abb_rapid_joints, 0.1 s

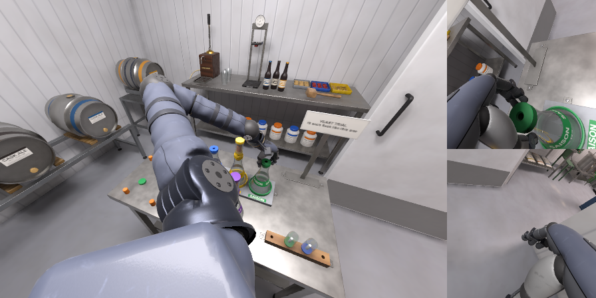R joints 91 64 -78 125 -115 82 -119, 499 -239 342, 0 0 -100, 100 0 0, 96, tips 15 -12 123, 21 106 124, 4 106 125, -13 107 122, -28 104 102. L joints 49 109 -74 122 63 -31 39, 384 483 201, 0 0 -100, -100 -10 0, 46, tips 15 -16 124, 24 -77 126, 6 -77 125, -10 -43 57, -22 -41 51. Torso joints 754. Head 75 41. Camera 73 82 694, 20 73 -66, 96 -27 0
T_ROB_R: MoveAbsJ [90.9,64.1,-78.4,125.0,-114.8,81.7,-118.9], vmax, fine, tool0;
T_ROB_R: g_MoveTo 96.0;
T_ROB_R: Set_thumb [15.0,-12.0,123.1];
T_ROB_R: Set_index [21.1,105.6,124.2];
T_ROB_R: Set_middle [4.0,106.3,125.3];
T_ROB_R: Set_ring [-12.5,106.7,121.6];
T_ROB_R: Set_little [-28.1,104.4,102.2];
T_ROB_L: MoveAbsJ [48.8,108.8,-74.3,122.3,62.8,-30.9,39.2], vmax, fine, tool0;
T_ROB_L: g_MoveTo 46.3;
T_ROB_L: Set_thumb [15.3,-15.5,124.3];
T_ROB_L: Set_index [24.5,-77.0,125.5];
T_ROB_L: Set_middle [5.8,-76.7,124.8];
T_ROB_L: Set_ring [-9.9,-42.7,56.5];
T_ROB_L: Set_little [-21.9,-41.2,51.5];
Set_torso [753.7];
Set_head [74.5,41.0];

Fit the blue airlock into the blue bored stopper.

T_ROB_R: MoveAbsJ [90.9,64.1,-78.5,125.0,-114.9,81.6,-118.9], vmax, fine, tool0;
T_ROB_L: MoveAbsJ [48.8,108.7,-74.3,122.2,62.8,-30.9,39.2], vmax, fine, tool0;
T_ROB_L: g_MoveTo 53.2;
T_ROB_L: Set_thumb [15.4,-11.7,124.3];
T_ROB_L: Set_index [23.5,-80.0,125.5];
T_ROB_L: Set_middle [5.8,-79.7,124.8];
T_ROB_L: Set_ring [-9.9,-40.7,62.5];
T_ROB_L: Set_little [-20.9,-39.2,57.5];
Set_head [74.4,41.0];
